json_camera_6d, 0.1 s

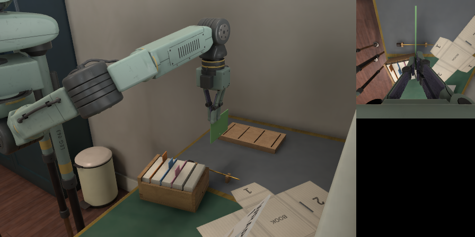R 105 -8 852, 5 91 41, 82 20 -54, 2. Base. Camera 568, -5 -91 -41
{"arm": {"position": [0.105, -0.008, 0.852], "rotation": [0.575, -0.361, 0.734, 0.817, 0.199, -0.542], "gripper": 0.002}, "base": [0.000, 0.000, 0.000]}

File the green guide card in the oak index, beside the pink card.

{"arm": {"position": [0.105, -0.008, 0.851], "rotation": [0.575, -0.362, 0.734, 0.817, 0.199, -0.542], "gripper": 0.000}, "base": [0.013, -0.037, 0.000]}
